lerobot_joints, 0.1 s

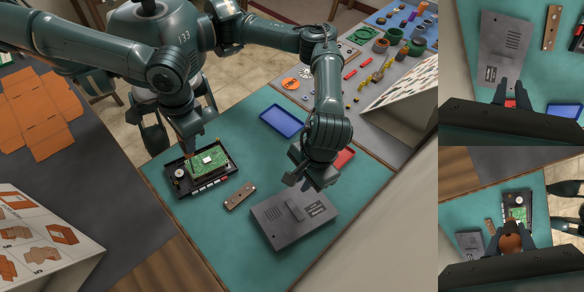R joints 144 12 -126 93 -38 77 134, 413 -43 209, 0 -3 -100, -97 -22 1, 32. L joints 102 27 -96 64 -80 94 -49, 580 190 111, 0 0 -100, -100 -7 0, 18. Torso joints 263. Base. Camera 756 -77 676, -53 18 -83, 39 92 -5
{"right_j1.pos": 143.6, "right_j2.pos": 11.8, "right_j3.pos": -125.6, "right_j4.pos": 93.2, "right_j5.pos": -37.5, "right_j6.pos": 76.5, "right_j7.pos": 133.9, "right_grip.pos": 29, "left_j1.pos": 102.0, "left_j2.pos": 27.4, "left_j3.pos": -96.4, "left_j4.pos": 64.4, "left_j5.pos": -79.9, "left_j6.pos": 93.7, "left_j7.pos": -49.1, "left_grip.pos": 16, "t1.pos": 263.1, "forward.pos": 0.0, "left.pos": 0.0, "turn_left.pos": 0.0}

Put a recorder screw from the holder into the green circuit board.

{"right_j1.pos": 140.0, "right_j2.pos": 14.7, "right_j3.pos": -120.2, "right_j4.pos": 93.7, "right_j5.pos": -42.5, "right_j6.pos": 79.2, "right_j7.pos": 113.6, "right_grip.pos": 0, "left_j1.pos": 102.0, "left_j2.pos": 27.4, "left_j3.pos": -96.4, "left_j4.pos": 64.4, "left_j5.pos": -80.0, "left_j6.pos": 93.7, "left_j7.pos": -49.1, "left_grip.pos": 16, "t1.pos": 263.2, "forward.pos": -0.2, "left.pos": 0.0, "turn_left.pos": 0.0}
